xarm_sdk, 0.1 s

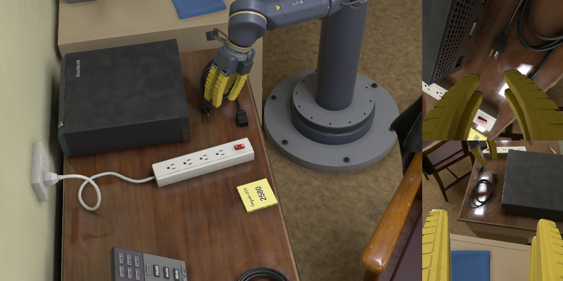R 533 -251 278, 40 63 -67, 80 -59 -8, 110. L 719 78 81, 31 -14 -94, -94 6 -32, 34. Camera 1530 856 1225, -46 -46 -76, -66 75 -6
right.set_servo_cartesian([533.0, -251.1, 278.4, -173.5, -47.8, 48.8])
right.set_gripper_position(849)
left.set_servo_cartesian([719.4, 78.0, 80.5, -161.0, -6.5, -95.9])
left.set_gripper_position(260)

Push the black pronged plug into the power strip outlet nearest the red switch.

right.set_servo_cartesian([533.1, -251.0, 278.5, -173.5, -47.8, 48.8])
left.set_servo_cartesian([716.5, 63.1, 76.5, -162.9, -1.1, -103.7])
left.set_gripper_position(253)
